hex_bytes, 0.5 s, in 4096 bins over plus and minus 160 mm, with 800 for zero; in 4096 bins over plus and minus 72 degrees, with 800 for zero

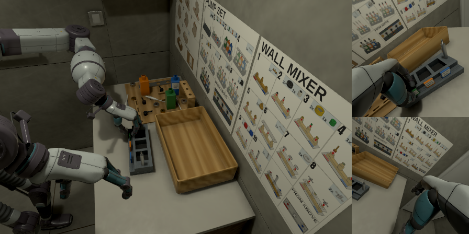R -183 501 264, 1 100 0, 99 -1 12, 119, tips 21 -14 152, 30 130 154, 6 130 154. L -197 753 692, 3 100 0, -99 3 -15, 14, tips 21 -41 153, 33 -75 154, 9 -75 155. Camera 1711, 2 69 72, 100 -2 0

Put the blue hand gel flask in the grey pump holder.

8008008008008008000008008008008008008008008008008057F55DF800800800E25800800800800800800800800800
